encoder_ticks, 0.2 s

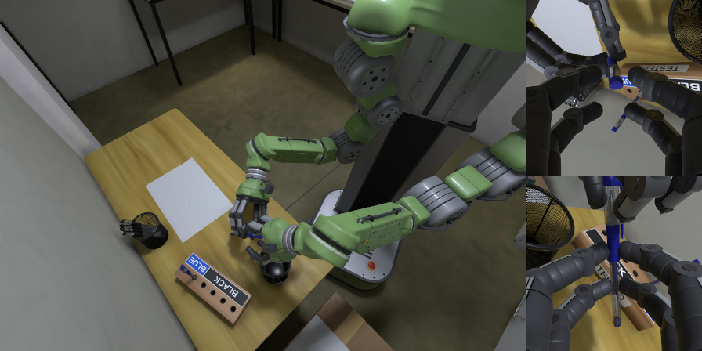R joints 45 -33 43 103 87 -90 15, 494 -312 141, 89 30 -34, 45 -63 64, 5, tips 19 -10 146, 18 10 146, -18 10 146, -18 -9 146. L joints -35 19 57 40 64 -104 -44, 513 -272 189, 4 -67 -74, 50 66 -57, 21, tips 18 18 147, 18 -18 147, -18 -18 146, -18 18 147. Torso joints 607. Base. Camera 694 -109 805, -48 -32 -82, -50 87 -4
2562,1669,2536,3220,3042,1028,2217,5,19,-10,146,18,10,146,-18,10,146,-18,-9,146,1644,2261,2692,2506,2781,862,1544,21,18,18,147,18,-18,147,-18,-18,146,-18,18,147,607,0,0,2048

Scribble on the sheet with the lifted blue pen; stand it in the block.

2562,1669,2536,3220,3042,1029,2217,0,19,3,139,18,-10,136,-18,-10,136,-18,11,135,1647,2265,2674,2523,2792,863,1447,21,18,19,147,18,-19,147,-18,-18,146,-18,18,147,607,0,0,2048
